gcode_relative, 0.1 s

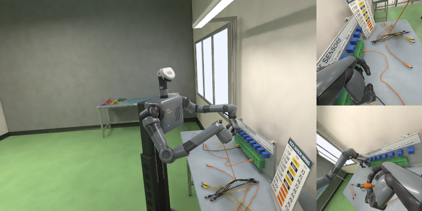R 429 82 338, -86 45 -25, 50 83 -23, 0, tips 15 34 107, 25 56 109, 6 45 64, -14 43 56. L 392 410 202, -40 -17 -90, -88 37 32, 12, tips 17 -26 107, 26 -66 109, 6 -44 75, -13 -41 67. Base. Camera 944 -1156 849, -62 75 -22, 78 62 -9

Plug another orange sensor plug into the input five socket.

T1 G91 G1 X3.2 Y-0.2 Z28.2 A1.0 B3.0 C-0.4 S0.0
T2 G91 G1 X0.0 Y0.0 Z0.0 A0.0 B0.0 C0.0 S12.9
